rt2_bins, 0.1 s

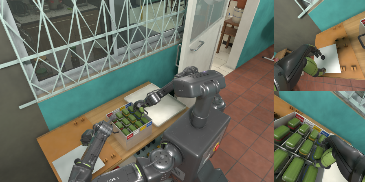R 474 -106 131, 2 13 -99, 99 -13 0, 39, tips 15 10 125, 15 83 125, 6 45 63, -10 43 56, -22 42 51. L 433 283 217, 2 0 -100, -96 -28 -2, 50, tips 15 -14 124, 24 -79 125, 7 -79 125, -10 -40 66, -22 -39 60. Base. Camera -184 574 1089, 55 -56 -62, -72 -70 -1

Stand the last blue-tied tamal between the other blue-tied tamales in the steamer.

0 128 127 132 128 128 128 148 128 128 128 128 128 128 128 128 128 128 128 128 128 128 128 131 131 123 128 128 132 123 128 128 128 128 128 128 128 128 128 128 128 128 128 128 128 128 128 128
